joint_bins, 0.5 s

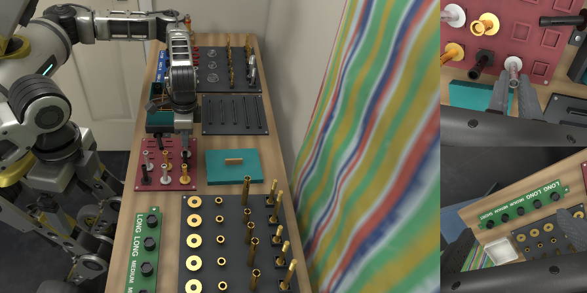R joints 128 68 -95 112 -65 112 -132, 342 -307 270, 0 0 -100, 0 100 0, 110. L joints 84 25 -85 98 -94 94 -95, 430 61 68, 0 0 -100, -21 98 0, 13. Torso joints 339. Base. Camera 619 -617 777, -9 68 -72, 99 17 4

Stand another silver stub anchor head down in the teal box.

129 127 128 127 129 129 128 255 153 143 140 143 156 146 131 18 126 128 128 128
